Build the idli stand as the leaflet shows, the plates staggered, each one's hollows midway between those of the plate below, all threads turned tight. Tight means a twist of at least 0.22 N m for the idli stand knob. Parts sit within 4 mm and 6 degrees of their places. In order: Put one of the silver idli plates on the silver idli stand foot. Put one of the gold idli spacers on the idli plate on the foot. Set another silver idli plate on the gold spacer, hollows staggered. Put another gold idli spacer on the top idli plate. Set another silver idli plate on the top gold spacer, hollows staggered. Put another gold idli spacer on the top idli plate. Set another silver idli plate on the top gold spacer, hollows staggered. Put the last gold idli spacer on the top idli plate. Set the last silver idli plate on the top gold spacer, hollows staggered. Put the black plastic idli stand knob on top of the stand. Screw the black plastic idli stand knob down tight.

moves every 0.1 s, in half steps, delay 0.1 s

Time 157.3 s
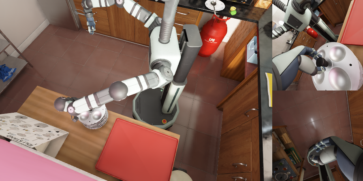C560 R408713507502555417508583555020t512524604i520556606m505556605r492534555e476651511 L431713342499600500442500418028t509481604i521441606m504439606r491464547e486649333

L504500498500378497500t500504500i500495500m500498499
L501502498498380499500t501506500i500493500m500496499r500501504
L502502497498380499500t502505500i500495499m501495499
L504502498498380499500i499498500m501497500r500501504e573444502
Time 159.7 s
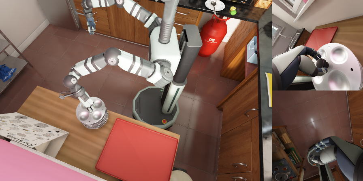C560 R408713507501555417508583555020t512524604i520556606m505556605r492534555e476651511 L431713342500600499425500566032t512488604i520443605m505442605r492466555e473646383

Li500504500m500504500
Li500504500m500504500
Li500504500m500499500
L502500501t500493499i500501499m500502499
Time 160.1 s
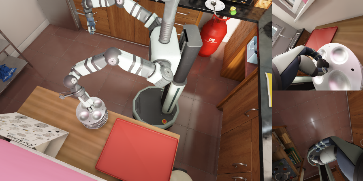C560 R408713507501555417508583555020t512524604i520556606m505556605r492534555e476651511 L431713341500600499425500566029t512488604i520446605m505445605r492466555e473647383

L499498504t501482497i499506498m499507497r500500498
L498498503t502478496i498508497m499510496
L499498502502502501500i498511497m499511496r500500497
L504500498500524500500t502479495i498513496m500513495
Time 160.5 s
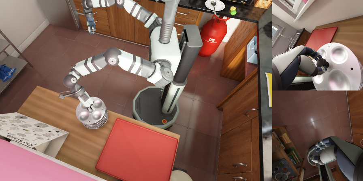C560 R408713507501555417508583555020t512524604i520556606m505556605r492534555e476651511 L430712342500600499425500566025t513483604i520446605m505444605r492466554e472647384

L507502498500560500500t502477493i498514495m500514494r500500498e537432480
L506502499500590500500t502475493i498514495m500514494r500500498
L504506501502608501500t501474492r500500498
L504508501500616500500r500500498
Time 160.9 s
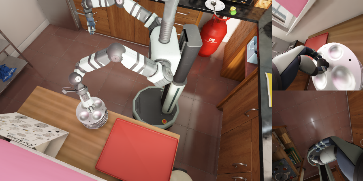C560 R408713507502555417508583555020t512524604i520556606m505556605r492534555e476651511 L430713342500600499465501594024t515484604i520447605m505446605r492466551e484630378

L506510502501620498500
L507510500501622498500t498475492r500500498
L509512502501622498500
L509512502501620498500
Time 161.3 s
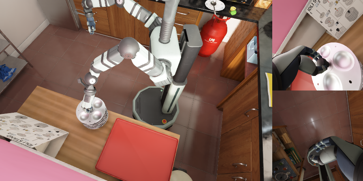C560 R408713507502555417508583555020t512524604i520556606m505556605r492534555e476651511 L430712342499600499551501586024t516483604i520446605m505445605r492466549e499618366

L510512500502618497500t496476493r500499499
L510514500502616497500
L510514497501618498500
L509512494501620498500
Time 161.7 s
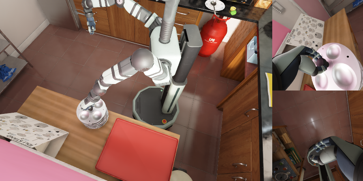C560 R409713507501555417508583555020t512524604i520556606m505556605r492534555e476651511 L430712343499600500599501516024t513482604i520446605m505445605r492465548e511619343

L508512493501622498500r500499499
L506512492500622500500
L507512490500620500500
L506510489500620500500
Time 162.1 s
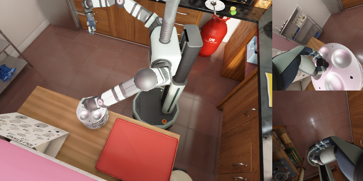C560 R409713507501555417508583555020t512524604i520556606m505556605r492534555e476651511 L430712343499600500581501441025t512483604i520446605m505445605r492464547e510627333

L504510488498620499500
L502510487498620499500
L501510488500620500500
L501510488500620500500e423584517
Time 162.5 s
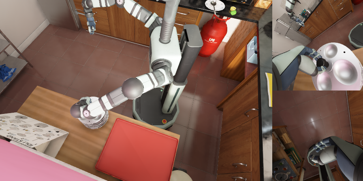C560 R409713507501555417508583555020t512524604i520556606m505556605r492534555e476651511 L431713343499600500505500400025t512483604i520446605m505445605r492464547e495640331

L502508491498620499500e428572534
L501508496500612497500t500482496i499511497m500511496e435560544
L500504497500572497500t500494499i500504499m500504499
L500500497500518500500t501500500i500499500m500499500
